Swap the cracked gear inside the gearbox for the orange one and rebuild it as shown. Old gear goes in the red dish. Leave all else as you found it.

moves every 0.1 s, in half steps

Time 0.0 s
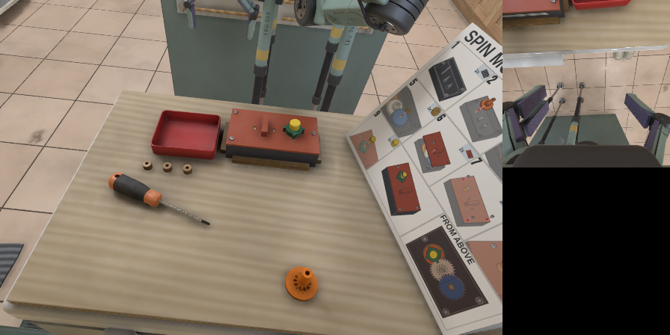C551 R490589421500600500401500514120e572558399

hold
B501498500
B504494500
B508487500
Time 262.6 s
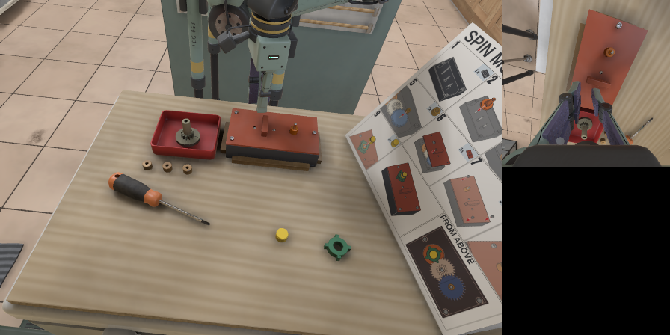C551 R513599374500600500529500404019e576559435

R533492490500384500500e504504514
R533494490500384500500e502498514
R533496490500384498500e502496516
R533496490500384498500e502500512
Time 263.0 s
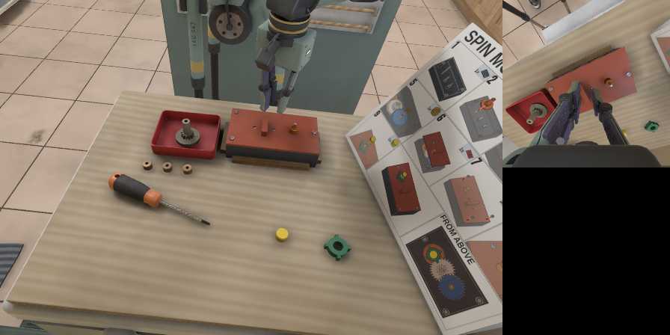C551 R520597372500600500591500459019e576559438

R533498490500386500500e500496514
R533498490500386500500e502498514
R533498490500384500500e501500510
R533500488500384500500e501500510
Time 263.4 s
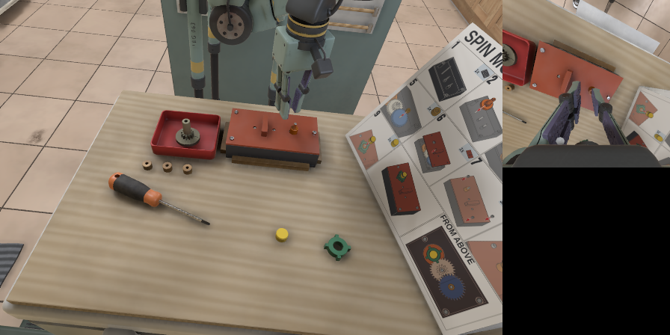C551 R527597369500600500591500540019e577559441

R533500488500386500500e501500510
R533502490500384500500e503502510
R533504490500384500500e503502510
R533504490500384500500e501500508
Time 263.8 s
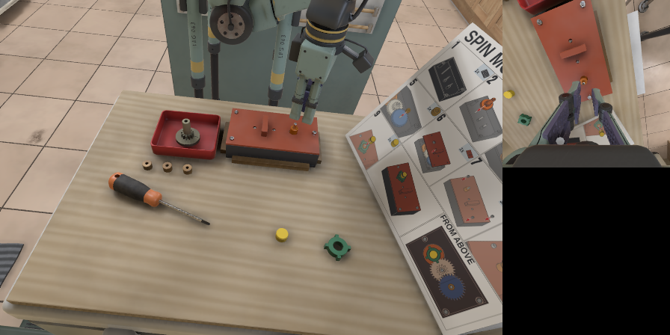C551 R534598367500600500530500595019e577559443

R531506490500386500500e501502508
R527510492500392500500e501502508
R521518493500406500500e503504506
R514530496500438500500e504512503
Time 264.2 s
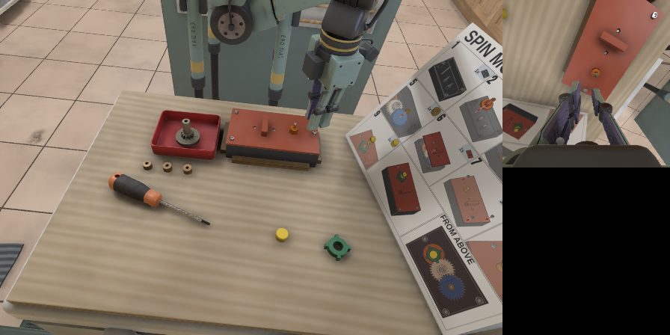C551 R539600365499600500458500591019e578560445

R506542499500468500500e506516503
R500540500e506516501
R498526500
R500514500
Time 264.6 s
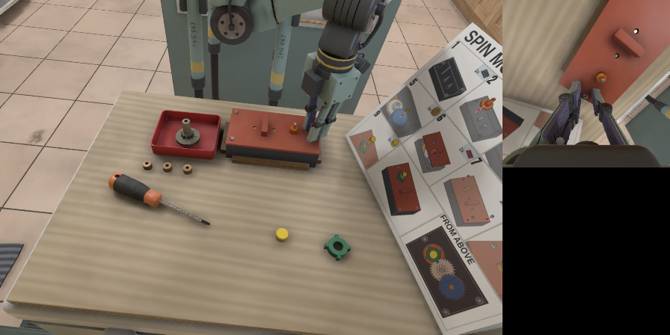C551 R540608365500600500451500587019e579563445

hold
hold
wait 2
R500502498500500500495
R502502498502500500481
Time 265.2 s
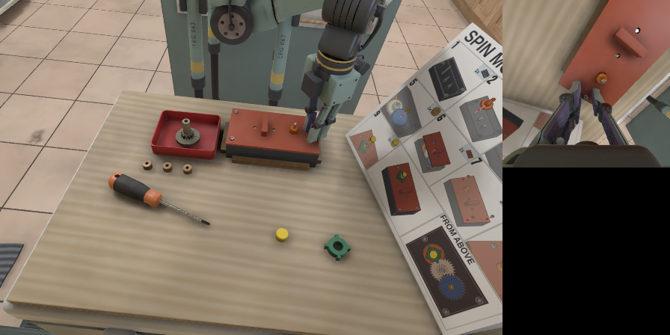C551 R540608365500600500451500587018e579563445

hold
hold
hold
hold
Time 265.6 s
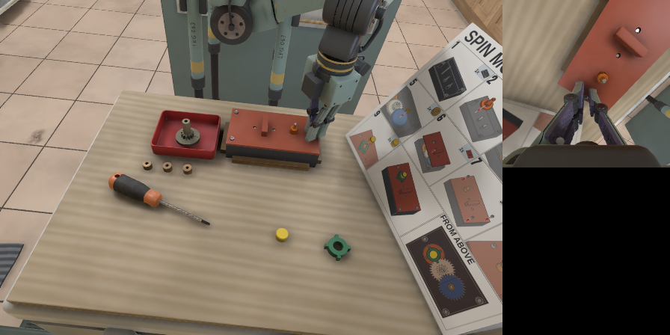C551 R540608365500600501451499587008e579563445

hold
R500500500498508498500
R500500502498550498500
R499500504500594500500
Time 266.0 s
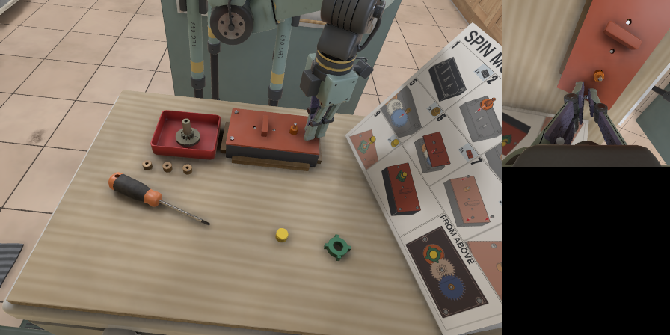C551 R540608365500600500474500596007e580565445

R501500506500618500500e507524495
R501500506500620500500e504512501
R503500506500622500500e501502506
R505500505500624500500e497490510
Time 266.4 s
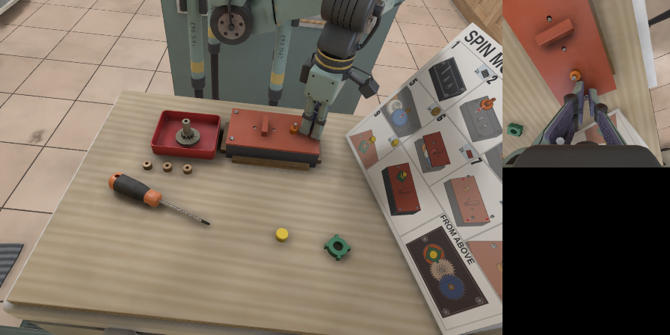C551 R540608367500600500558500582008e581569444

R504500503500622500500e501502504
R506500503500622500500e503506504
R506500501500622500500e502506502
R508500501500624500500e501498504
